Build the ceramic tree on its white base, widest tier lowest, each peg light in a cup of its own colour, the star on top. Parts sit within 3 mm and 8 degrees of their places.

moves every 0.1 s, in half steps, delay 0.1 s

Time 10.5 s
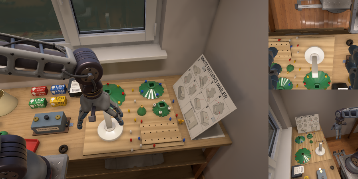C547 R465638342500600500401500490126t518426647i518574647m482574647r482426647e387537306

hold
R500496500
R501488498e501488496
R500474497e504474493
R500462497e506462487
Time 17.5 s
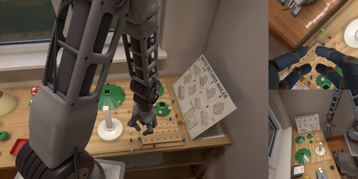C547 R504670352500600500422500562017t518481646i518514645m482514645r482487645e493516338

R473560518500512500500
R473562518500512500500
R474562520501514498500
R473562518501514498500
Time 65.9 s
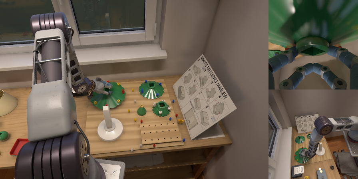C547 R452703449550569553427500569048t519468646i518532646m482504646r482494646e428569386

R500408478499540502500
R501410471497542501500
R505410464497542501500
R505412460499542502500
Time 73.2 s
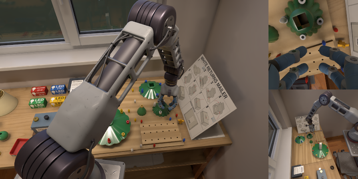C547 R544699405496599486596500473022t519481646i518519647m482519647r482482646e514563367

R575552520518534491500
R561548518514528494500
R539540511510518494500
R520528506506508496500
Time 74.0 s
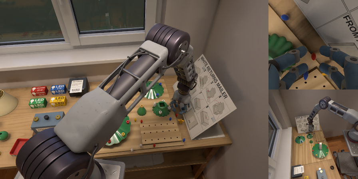C547 R560712410499600500587500451022t519481646i518519647m482519647r482482646e522575366

R500520500
R501540503t500501500i500498500m500498500r500501500
R501550503t500504500i500495500m500495500r500504500
R500542500i500495500
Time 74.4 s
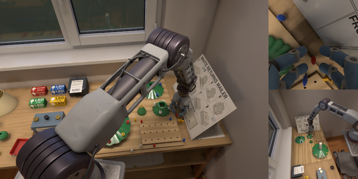C547 R560718410499600500587500451019t519483646i518518647m482517647r482483646e523580367

R501528498t500504501i500494500m500495500r500504501
Rt500504501i500494500m500495500r500504501
Rt500504500i500494500m500495500r500505500
R499496502t500506500i500494500m500495500r500506500
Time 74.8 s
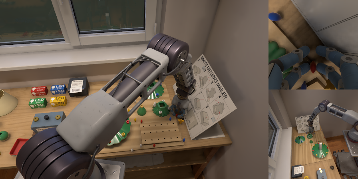C547 R560722410500600500587500451005t519489647i518510647m482512647r482487647e523583367

R496478500500502500500t500506499i500494499m500500499r500501499
R488456501500504500500t500505500i500495500m500500499
R464440500500506500500t500501499i500497499m500494498r500506498
R435438500500508500500t500505497i500491495m500486495r500514495
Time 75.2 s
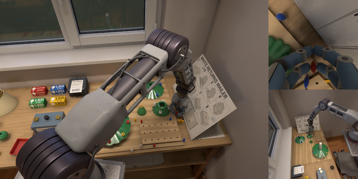C547 R557714410500600500586500449000t519493647i518506647m482513647r482487647e521575367

R414442501500508500500t500506497i500490495r500514495
R403452504500508500500i500492496r500512495
R398460506498508499500t500502499i500497498m500493497r500508497
R396466505498508499500
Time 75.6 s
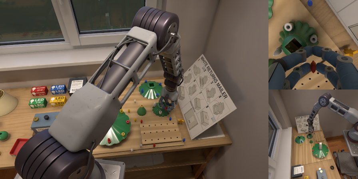C547 R537704411500600500583500444000t519493646i518505646m482512647r482488647e510560369

R395472507499508502500
R395476507499508502500t500502499i500497499m500492498
R394480509500508500500
R391484507500508500500
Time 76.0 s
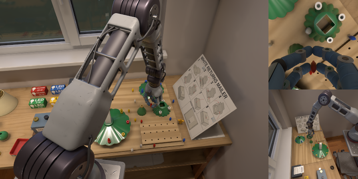C547 R515698412501600500579499439000t519493646i518506646m482512647r482488647e496552373

R390488509500508500500m500492497
R391492507499506502500i500496498
R393494508501506503500
R392498505499508502500
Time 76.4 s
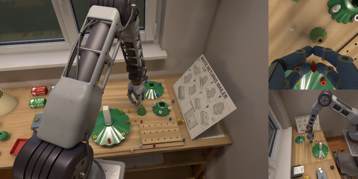C547 R492696414500600500576500435000t519493646i518506646m482512648r482488647e481547376

R390500504500508500500
R391504503500506500500i500496499
R395510498500506500500
R405518496500506500500
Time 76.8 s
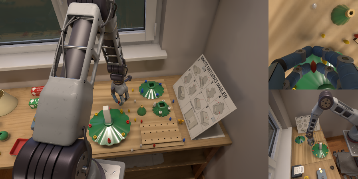C547 R467698414501600500572499431000t519493646i518506646m482512647r482488647e466546379

R433522495
R462524496499502502500
R484516496
hold
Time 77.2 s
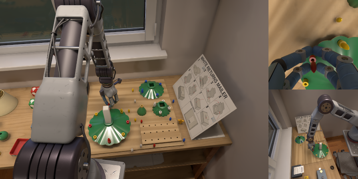C547 R460701413500600499571499430000t519492646i518505646m482512647r482488647e459550381

R500500500502500501500
Ri500497498
hold
hold
R501504498
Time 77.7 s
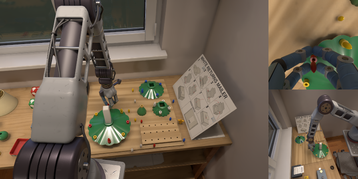C547 R460702413500600500571500430000t519493646i518506646m482512647r482488647e459549381

R500508496
R500514496i500496499
R501516498
R502518501t500500499i500500499m500495497r500505498
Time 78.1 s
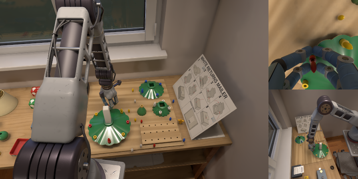C547 R460704412500600500571500430000t519493646i518506646m482512647r482488647e459551382

R500516500t500495500i500505500m500500498r500500499
Rt500493500i500509500m500503499r500497499
Rt500493501i500509501m500503500r500497500
R500500500m500503500r500497500
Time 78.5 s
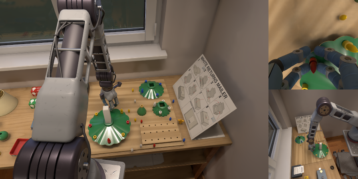C547 R460706412500600500571500430011t519486646i518513646m482514646r482486646e459553383

hold
R500498500t500498500i500502500m500502500r500498500
R501486503500502500500t500496500i500504500m500503500r500497500
R506476505500504500500t500497500m500503500
R526474515500512500500
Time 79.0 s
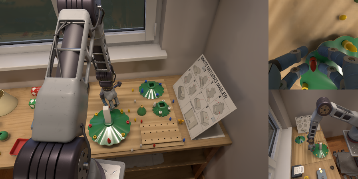C547 R460704413500600500570500429019t519482646i518517646m482517646r482483647e459551382

R546482524500522500500
R565488527500530500500
R575494525500534500500
R579504513500536500500
